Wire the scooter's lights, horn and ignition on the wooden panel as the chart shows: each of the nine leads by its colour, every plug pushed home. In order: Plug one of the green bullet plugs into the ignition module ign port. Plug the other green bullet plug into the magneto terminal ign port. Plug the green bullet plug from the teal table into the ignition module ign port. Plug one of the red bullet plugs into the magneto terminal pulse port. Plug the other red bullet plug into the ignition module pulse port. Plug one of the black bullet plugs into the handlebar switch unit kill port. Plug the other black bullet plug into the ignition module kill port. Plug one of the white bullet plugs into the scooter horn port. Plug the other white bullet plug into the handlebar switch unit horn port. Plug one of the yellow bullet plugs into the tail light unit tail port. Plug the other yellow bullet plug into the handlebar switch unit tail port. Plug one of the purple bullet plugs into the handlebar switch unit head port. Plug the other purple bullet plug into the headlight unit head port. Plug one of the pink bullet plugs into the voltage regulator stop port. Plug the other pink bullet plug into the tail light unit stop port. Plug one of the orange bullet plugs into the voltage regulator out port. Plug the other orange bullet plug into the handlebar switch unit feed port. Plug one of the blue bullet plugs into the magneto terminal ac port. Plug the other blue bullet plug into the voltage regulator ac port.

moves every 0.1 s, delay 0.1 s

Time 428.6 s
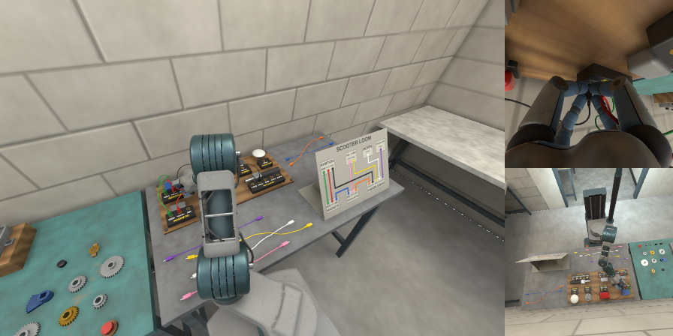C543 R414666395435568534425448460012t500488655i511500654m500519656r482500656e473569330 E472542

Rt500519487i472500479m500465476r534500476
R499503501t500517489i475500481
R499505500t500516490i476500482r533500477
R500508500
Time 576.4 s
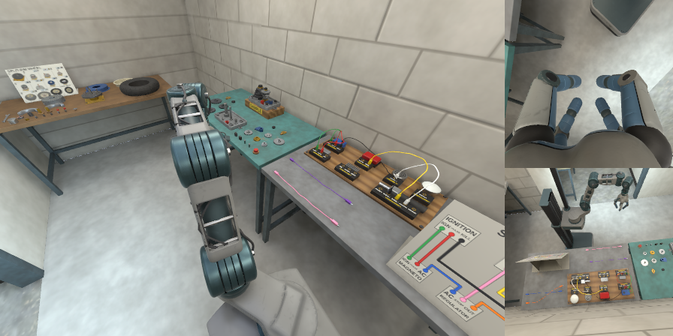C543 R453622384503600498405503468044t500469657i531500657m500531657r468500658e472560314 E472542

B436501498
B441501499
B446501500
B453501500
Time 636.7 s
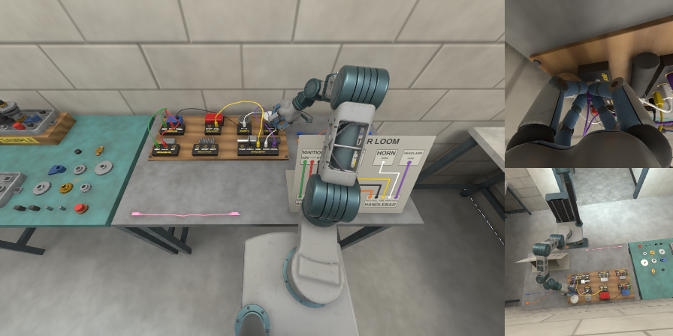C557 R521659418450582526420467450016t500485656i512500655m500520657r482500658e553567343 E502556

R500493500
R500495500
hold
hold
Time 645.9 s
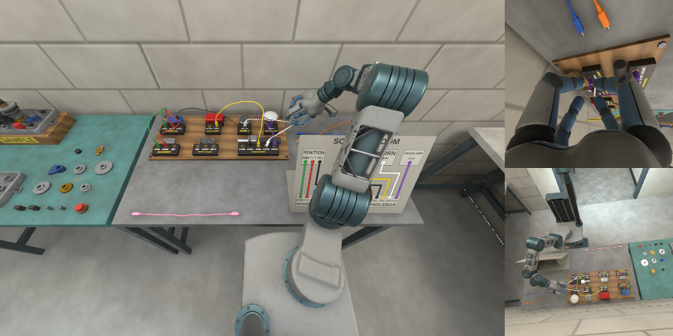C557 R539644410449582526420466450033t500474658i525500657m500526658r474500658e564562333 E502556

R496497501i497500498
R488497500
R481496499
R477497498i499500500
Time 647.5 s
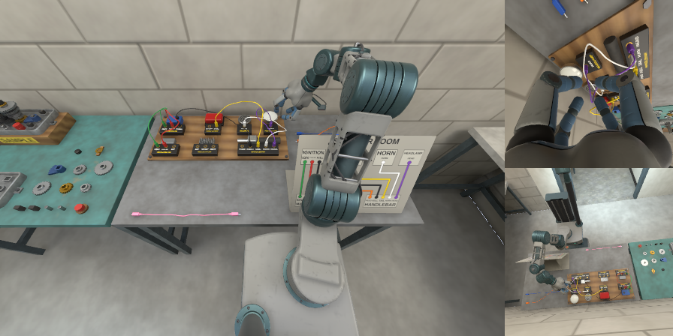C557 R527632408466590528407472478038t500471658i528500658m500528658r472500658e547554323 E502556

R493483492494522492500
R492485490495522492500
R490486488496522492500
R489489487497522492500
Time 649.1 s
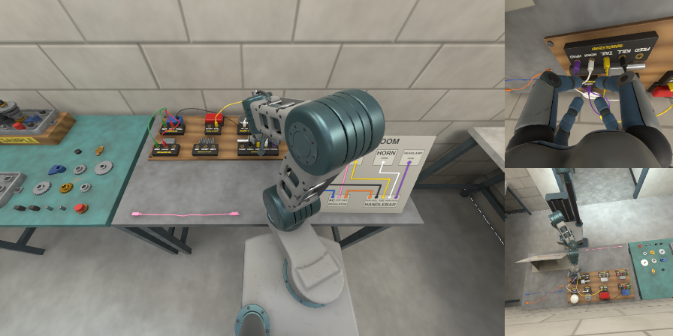C557 R509647382514584553442464573039t500471658i528500658m500528658r471500658e519550294 E502556

R499519497e486500504
Re494500500
hold
hold
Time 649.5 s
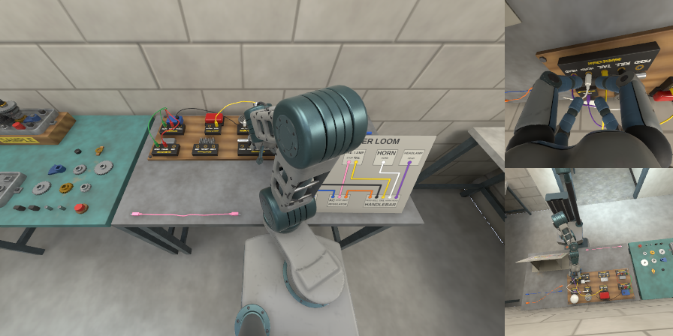C557 R509651381512584553443462573039t500471658i528500658m500528658r471500658e515550295 E502556

hold
hold
hold
hold
R501508503t500503500i497500500m500497500r503500500
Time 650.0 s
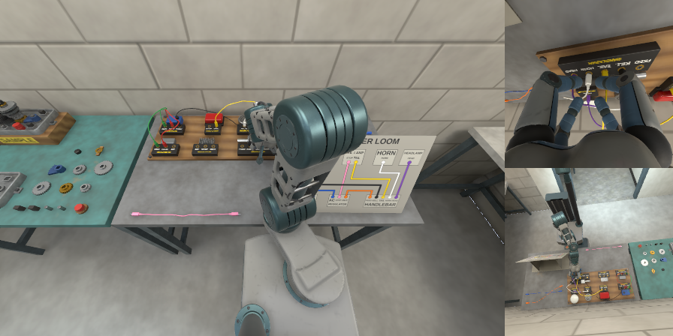C557 R509651382512584553443462573039t500471658i528500658m500528658r471500658e516550295 E502556

R502516506t500504498i495500498m500495498r505500498
R501517506t500503500i497500500m500497500r503500500
R501512504t500504499i495500498m500495498r505500498
Rt500503501i497500501m500497501r503500501
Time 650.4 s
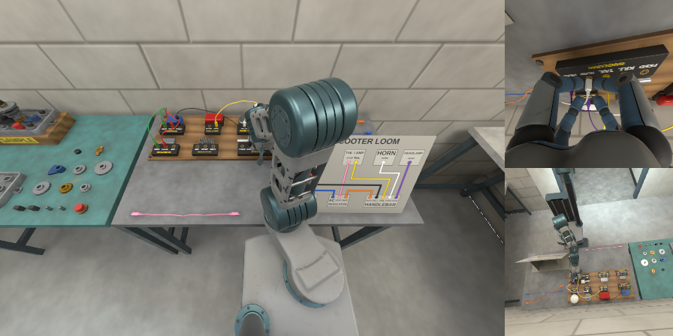C557 R509657383512584553443462573032t500475657i525500657m500525657r475500657e514550302 E502556

Rt500503500i498500500m500498500r502500500
R500500500t500503498i495500498m500495498r505500498
Rt500504500i497500500m500496500r503500500
Ri497500501r503500501
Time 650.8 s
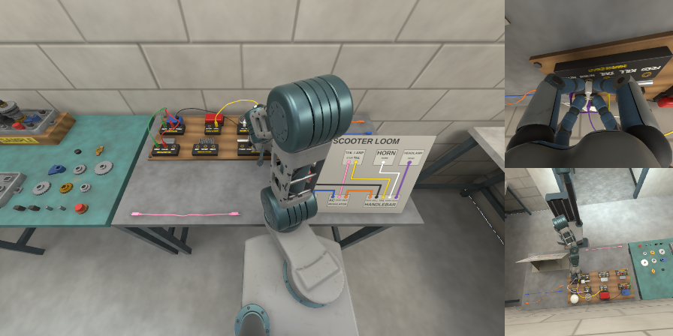C557 R509658384512584553443462573023t500479656i521500656m500521656r479500656e514550302 E502556

hold
Rt500504500i497500501m500497501r503500501
Rt500501500i499500500m500499500r501500500
Rt500505498i493500497m500493497r507500497
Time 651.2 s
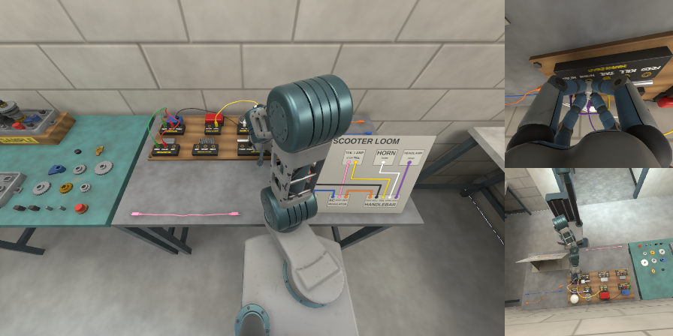C557 R509658384512584553443462573016t500483657i518500658m500518657r481500658e514550302 E502556

R500501500t500508496i487500494m500487494r513500494
R499501500t500510495i485500492m500486492r515500492
Ri490500495m500488494
R499502499
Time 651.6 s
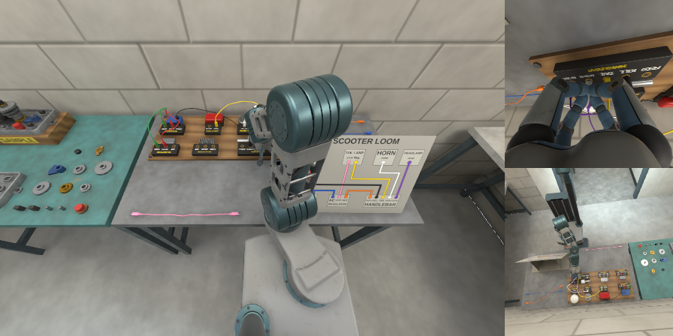C557 R509658384512584553443462573006t500488654i510500654m500514655r486500656e513550303 E502556

Rt500504498r512500494
R499505500e494500502
R500507500e492501504
R499508499500500500500e494501505
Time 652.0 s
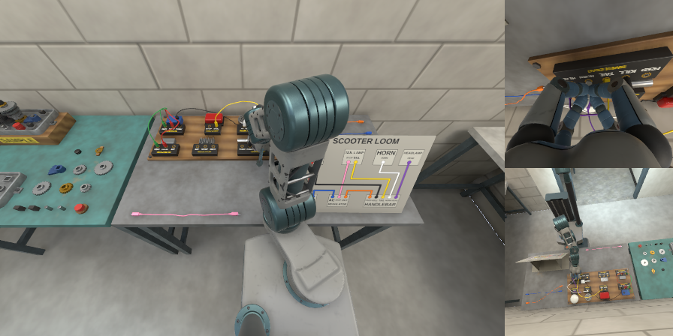C557 R509659384512584554443461573006t500489654i509500654m500514655r486500656e512550303 E502556

R500508499e496501505
R499509499e496501506
R499510499e496501507
R499510499e497501507
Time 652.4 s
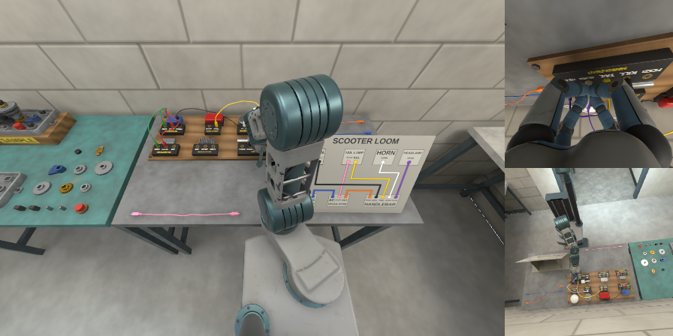C556 R509659384512583555443460572006t500489654i509500654m500514655r486500656e510551304 E502556

Re498501506
R499508499
R499505499r512500494
R499504499t500499500i499500499m500494497r507500497
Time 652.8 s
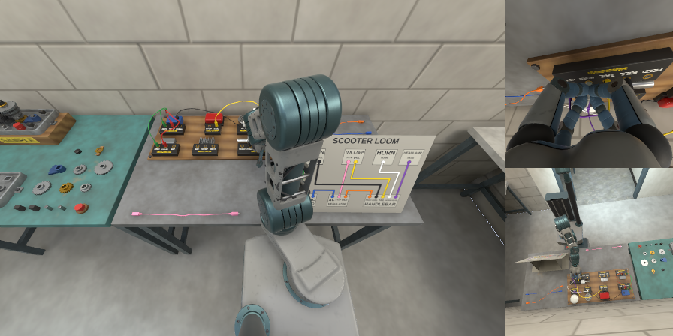C557 R509659384512583555443460572006t500489654i509500654m500514655r485500656e510551303 E502556

R499503499t500492502i508500502m500504500r497500500
Rt500487503i515500504m500511502r490500502
R499502499t500488502i514500503m500512502r489500501
Rt500493501m500511502r490500502
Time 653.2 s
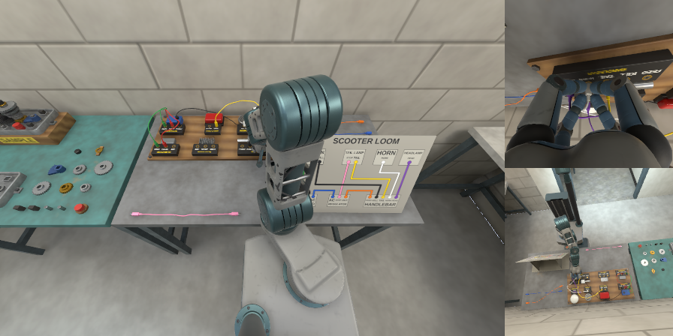C557 R509659384512583554443461573025t500477657i521500657m500521657r478500657e511550303 E502556

R500498500m500508502r493500502
R500497501m500506501r495500501
R500496501
R500495500
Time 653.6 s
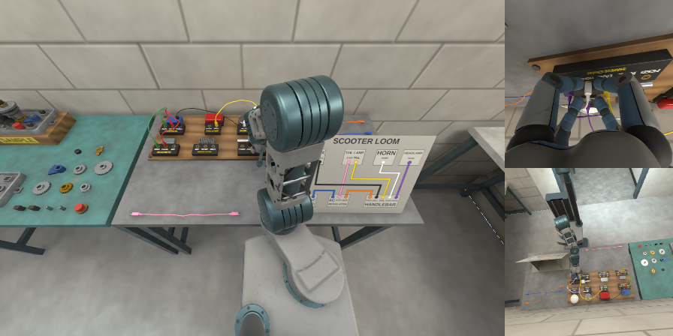C557 R509659384512584554443461573035t500475657i525500657m500529658r472500658e511550302 E502556

R500492499m500501500r499500500
R499486494m500499500
R498479488r502500500e502498469
R497473482m500497500r503500500e500499458
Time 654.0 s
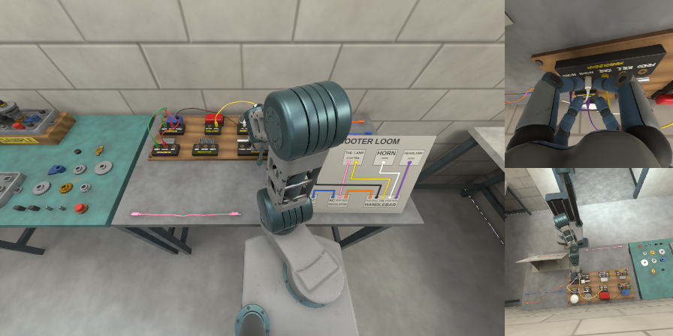C557 R508653381512584554443461573035t500475657i525500657m500529658r471500658e512550294 E502556

R496471480m500497500e500501457
R497481487e501502472
Re500501491
hold
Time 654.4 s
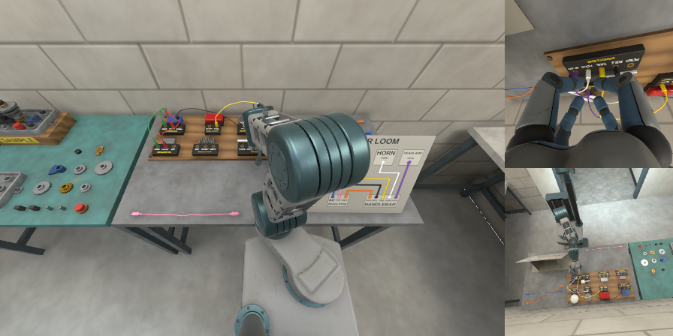C557 R507645376512583554443461572032t500475657i525500657m500526658r474500658e512550283 E502556

hold
R498484502498501501500t500497501i503500501m500503500r497500500
R496468507496502501500
R490459517495503501500t500497500i503500500
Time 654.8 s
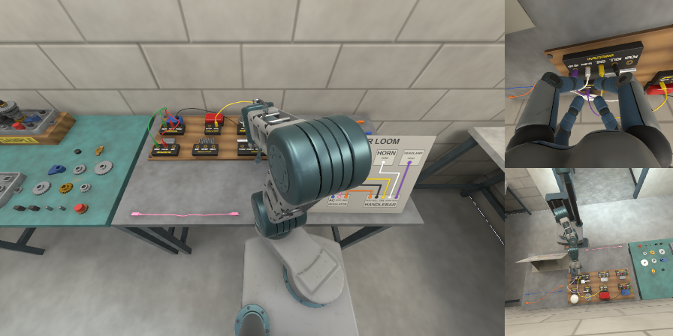C557 R506638377512585551444463574036t500473658i527500658m500528658r472500658e513551281 E502556

R482461528494504501500
R475470538494506500500
R471482543495507500500
R469495546497507500500
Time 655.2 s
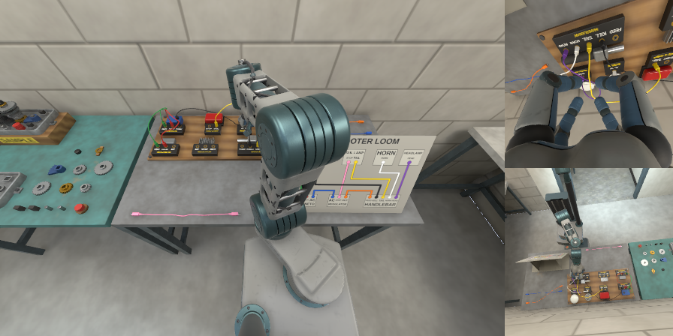C557 R497626391515589543451469581039t500471657i528500657m500529658r471500658e506550297 E502556

R469507546500507500500
R472521542502507500500
R474531537503507500500
R480540529504507499500
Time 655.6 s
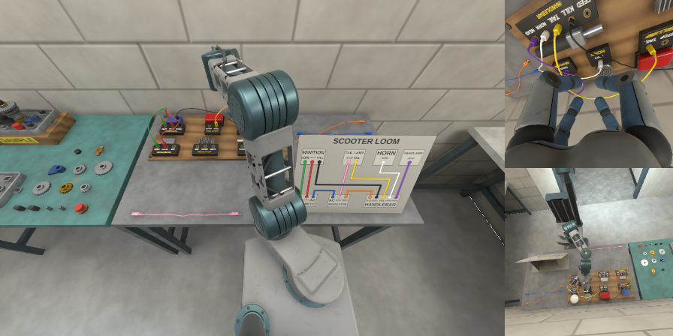C557 R486633408519589541460469586039t500471657i528500657m500529658r471500658e495557318 E502556

R485545521505507499500
R492541512504505500500
R497531505503502501500
R500517501
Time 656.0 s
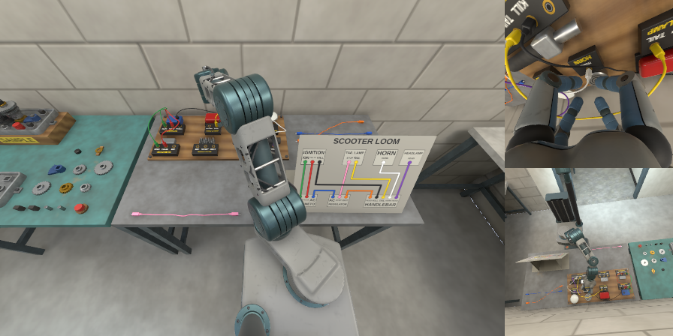C557 R482649414523587543466466588039t500471657i528500657m500529658r471500658e489564326 E502556

R500506500501500500500
hold
R500500500
R500502500t500503500i497500500m500497500r503500500
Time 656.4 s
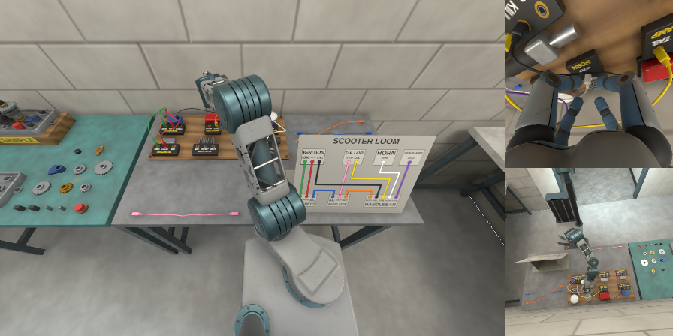C557 R482651415523587544466465587039t500471657i528500657m500529658r471500658e489564326 E502556

R502510502t500503499i496500499m500494498r506500498
R504518504t500503500i497500500m500497500r503500500
R504517504t500503499i495500498m500494498r506500498
R502512502t500503501i497500501m500497501r504500501
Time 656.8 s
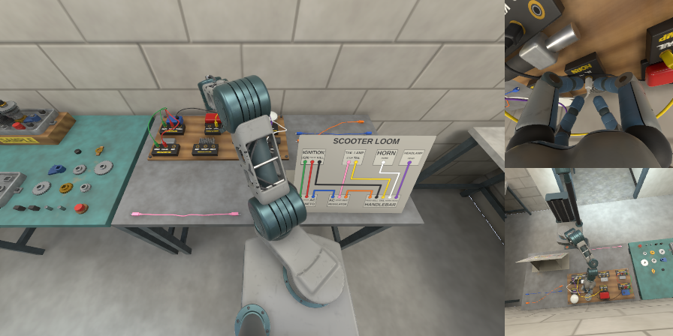C557 R483656416524587544466465587031t500475657i525500657m500524657r475500657e488566329 E502556

R500506501t500506500i495500500m500496500r505500500
Rt500502499i496500499m500496498r504500498
Rt500504500i497500500m500496500r504500500
Rt500503501i497500501m500496501r504500501
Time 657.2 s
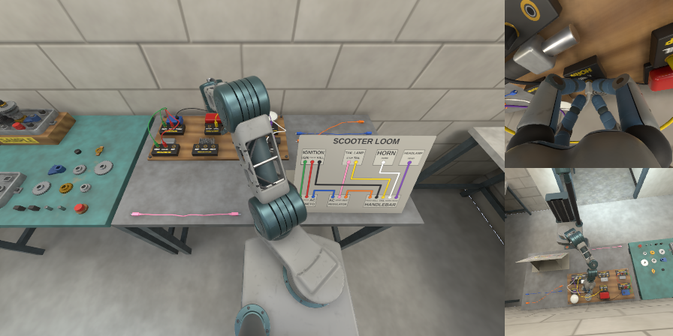C557 R483658416523587544466465587022t500479656i520500656m500519656r480500656e488567330 E502556

Rm500498501r502500501
Rt500504500i496500500m500497500r503500500
Rt500503498i496500498m500496498r504500498
Rt500507497i491500496m500490496r510500496
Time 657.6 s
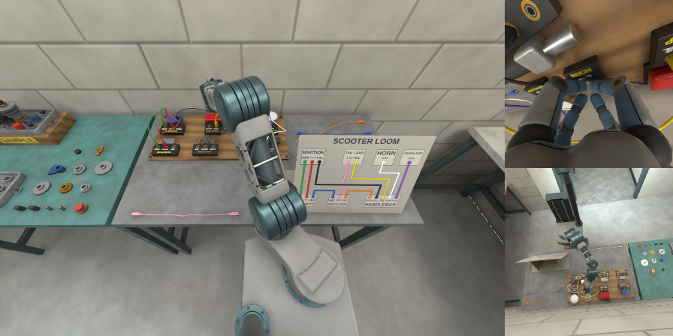C557 R483658416523587544466465587014t500484657i517500657m500516657r483500657e488567330 E502556

R500501500t500509496i486500493m500485493r515500493
Rt500508496m500486493r514500493
Rr513500493
R499502500t500504498r513500493
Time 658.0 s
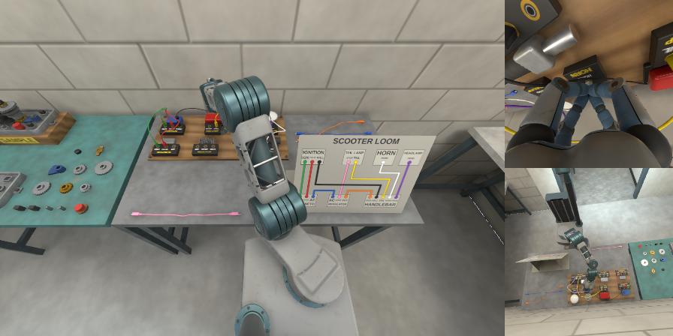C557 R483658416523587544466465587006t500489654i510500654m500514656r486500656e488567330 E502556

hold
R499503500
R500505500
R500507500
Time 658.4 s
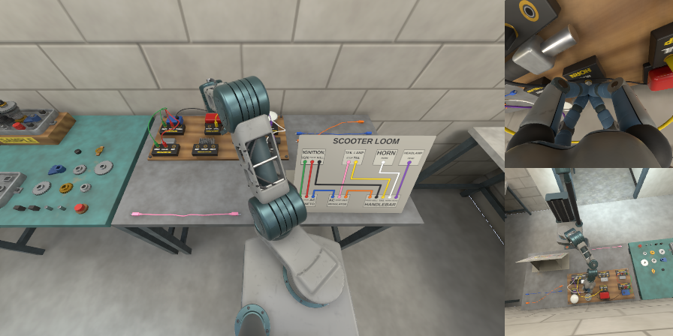C557 R483658416523587544466464587006t500489655i510500654m500514656r486500656e488567330 E502556

R500508500
R500508500
R500509500
R500510500
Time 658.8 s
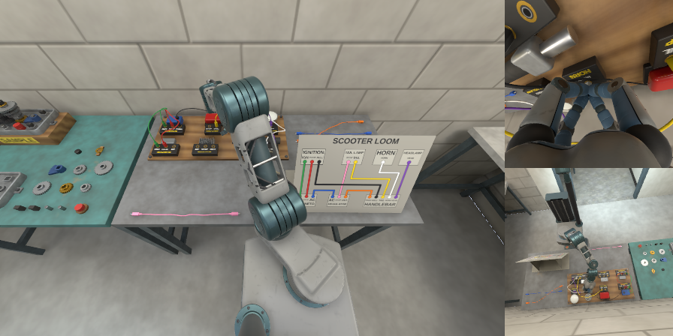C556 R483658417523586545466464587005t500489655i510500654m500513656r486500656e488567330 E502556

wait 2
R500508500
R500506500r513500494
R500505500t500500499i498500498m500493496r507500496
R500504500t500492502i508500502m500504500r497500500
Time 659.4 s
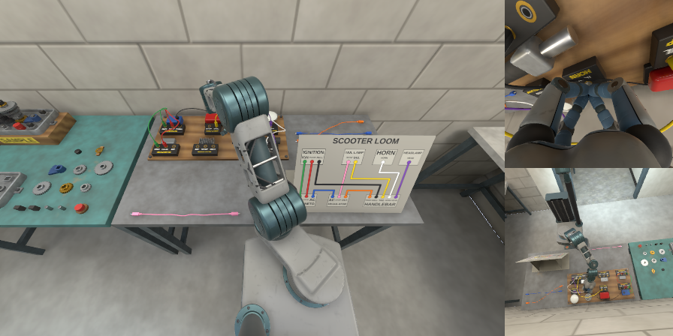C557 R483658417524586545466464587005t500489655i510500654m500513656r486500656e488567330 E502556

R500503500t500486503i515500504m500511502r489500502
Rm500512502r488500502
R500501501m500512502r489500502
R500499500m500505501r493500501
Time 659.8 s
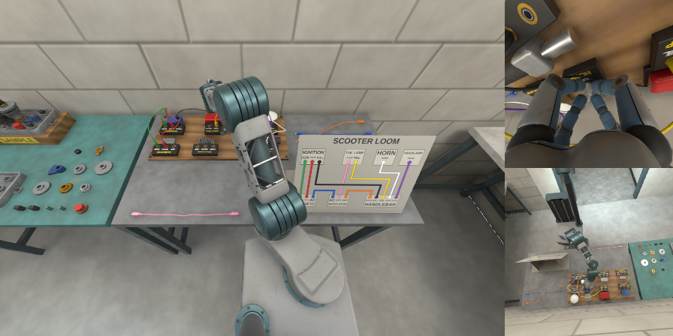C557 R483659416523587544466465587028t500476657i523500657m500523657r477500657e488567330 E502556

R500497500t500499500i502500500m500501500r499500500
R500496500
R501494500
R500492499m500499500r501500500
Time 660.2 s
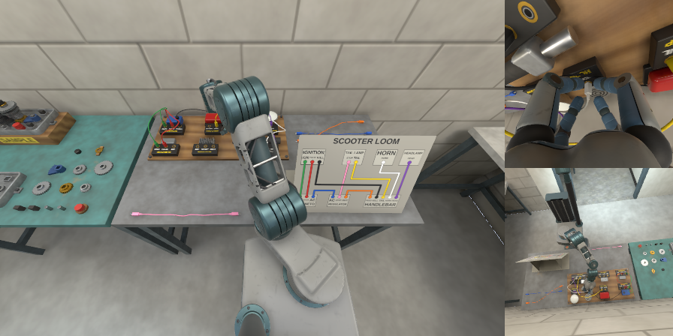C557 R483658416523587544466465587033t500475657i525500658m500526658r473500658e488567329 E502556

R498486495
R494479490
R492471485
R492469484
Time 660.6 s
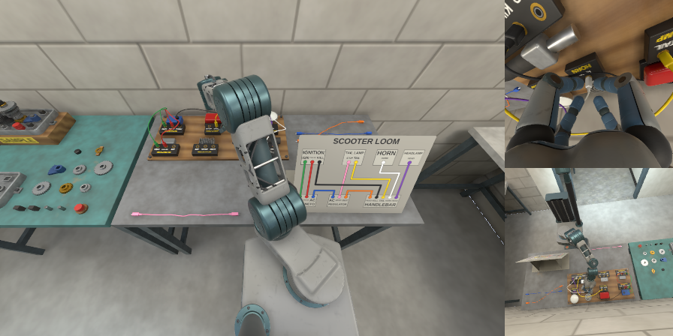C557 R481651413523587544466465587032t500475657i525500658m500526658r474500658e489563324 E502556

R495480489
hold
hold
hold
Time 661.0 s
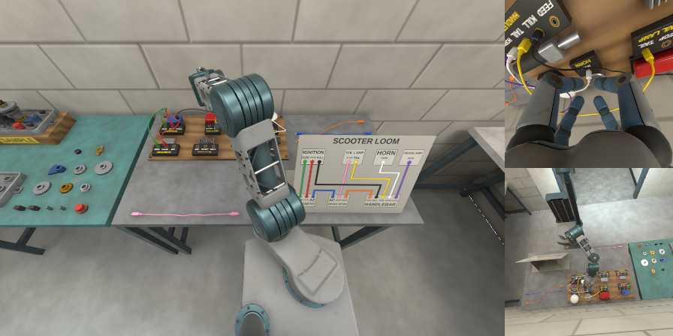C557 R480644410523587544466465587032t500475657i525500658m500526658r474500658e489561321 E502556

R498482497500500504500t500494500i506500500m500506500r495500500
R494464493501501508500r494500500
R488453484501503514500
R479453475499503519500e518483467
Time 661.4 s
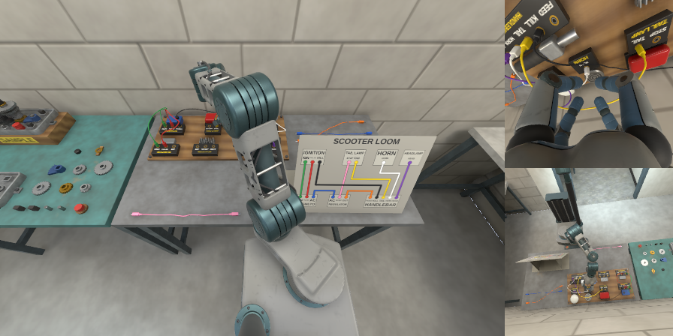C557 R478634408517588545470461587042t500470657i530500658m500530658r470500658e493556315 E502556

R472458467498504520500
R468465462497505519500
R464473458496505518500
R462479456495505517500
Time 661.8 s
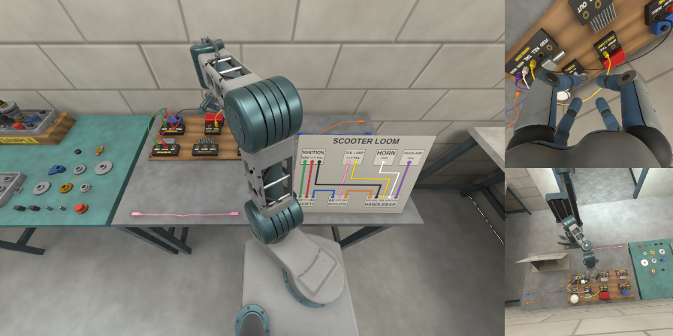C557 R465618394495590542487457589044t500469657i531500658m500531658r468500658e499551300 E502556

R460484454494506516500
R460489454493506515500
R459493453493506514500
R458497452492506514500
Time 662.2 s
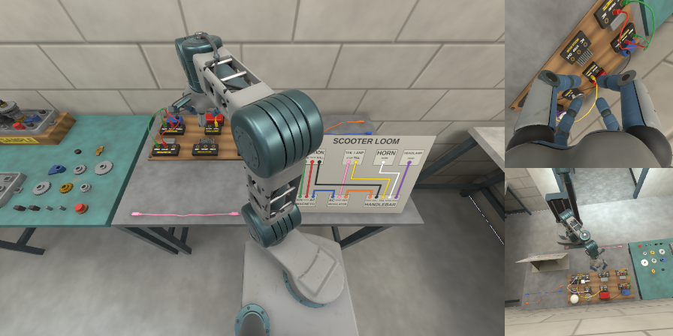C557 R448611374478590537504463593044t500469657i531500658m500532658r468500658e502550289 E502556

R458501452492506513500
R459504454491506513500
R459507453490506513500
R459510453490507513500
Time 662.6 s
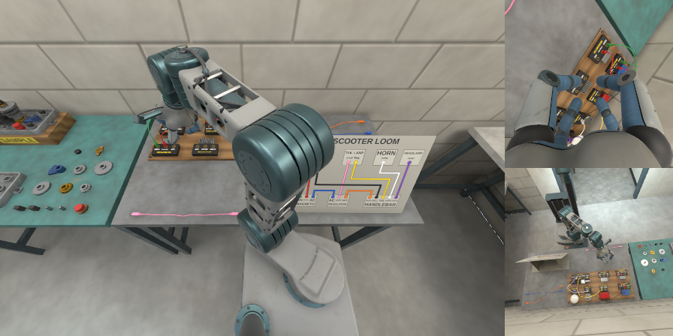C557 R430612355464589530519476595044t500469657i531500658m500532658r468500658e503550282 E502556

R459515454490507513500
R460518455489507512500
R462522457488508512500
R463526458487508512500
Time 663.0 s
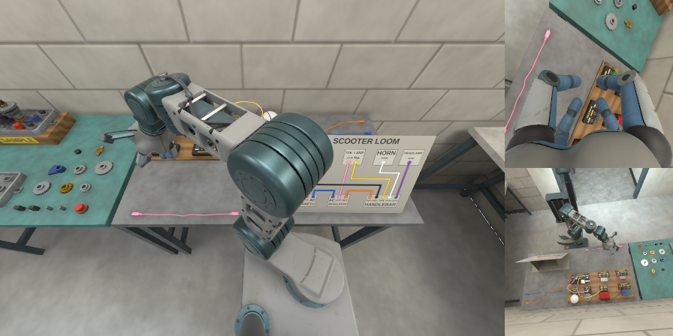C557 R413618335452585521532495594044t500469657i531500658m500532658r468500658e500550279 E502556

R465532459486508513500
R467538462484509513500
R471544466483510513500
R475549471482510512500
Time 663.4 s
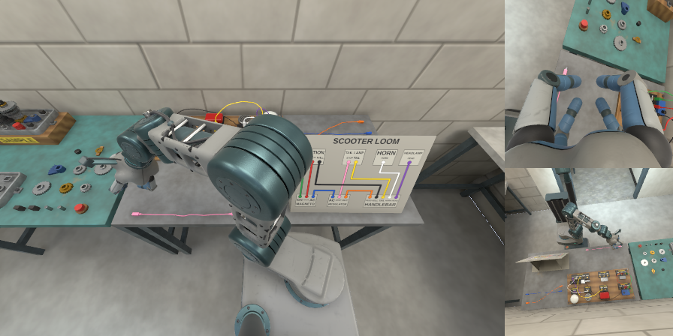C557 R397632318439579511543521588044t500469657i531500658m500532658r468500658e492550280 E502556

R481553478482509512500
R487554485483508511500
R493547492488506508500
R498536497494503504500
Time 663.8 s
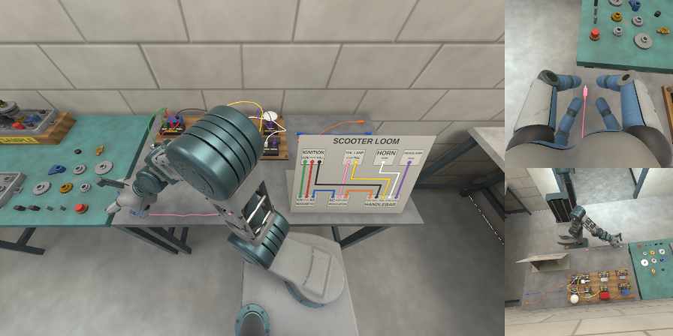C557 R390654309428570501548549573044t500469657i531500658m500532658r468500658e477555290 E502556

R500520500
R501508501
hold
hold
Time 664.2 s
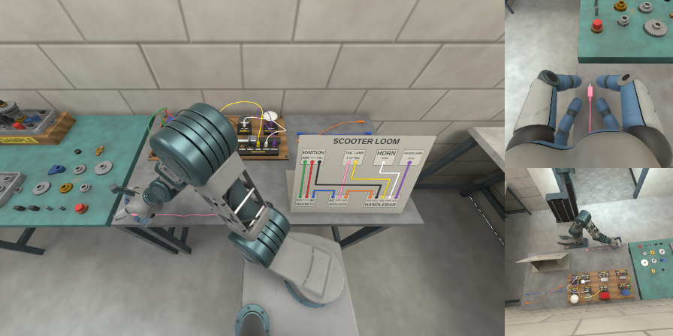C557 R389661309427568500548552571044t500469657i531500658m500532658r468500658e473557294 E502556

R497506501t500505500i495500500m500494500r506500500
R494512502
R493515502t500505500i495500500
R494513502t500503499i494500498m500495498r505500498
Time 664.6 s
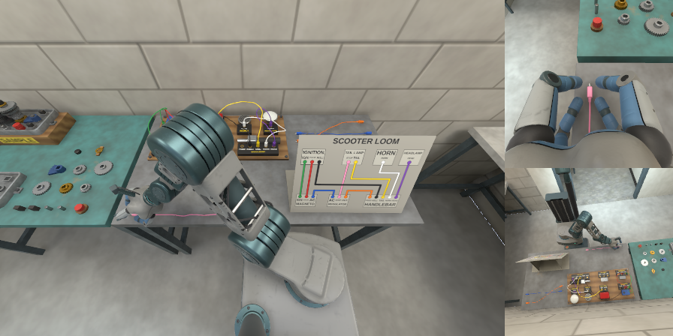C557 R388664309427568500548552571035t500473657i527500658m500527658r473500658e469560296 E502556

R497511501t500501500i499500500m500498500r502500500
R499509500m500499500
R500506500m500501501r499500501
R500503500m500501500
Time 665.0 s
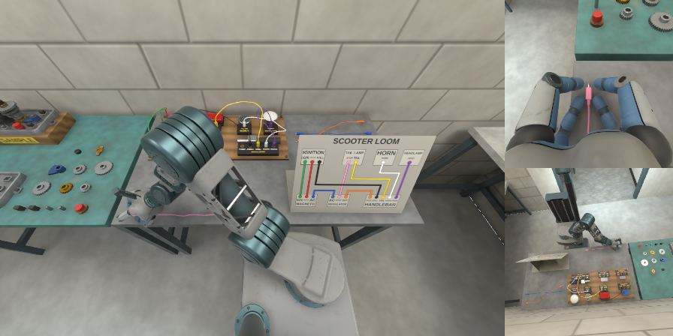C557 R386668309427568500548552571031t500474657i525500657m500524657r476500657e466562298 E502556

hold
hold
Rt500506500i495500500m500497501r503500501
Rt500510500m500492501r504500501
Rt500505500i495500500m500497501
